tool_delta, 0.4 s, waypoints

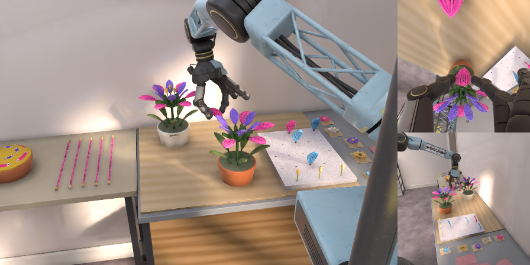R 38 631 1211, 17 97 -16, 78 -4 62, 33, tips 0 -31 176, 30 118 162, 0 26 178, -30 121 160. Camera 864, -2 51 86, 100 3 0

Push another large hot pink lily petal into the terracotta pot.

R493500506500500500497t500501500i500501499m500498499r500500500
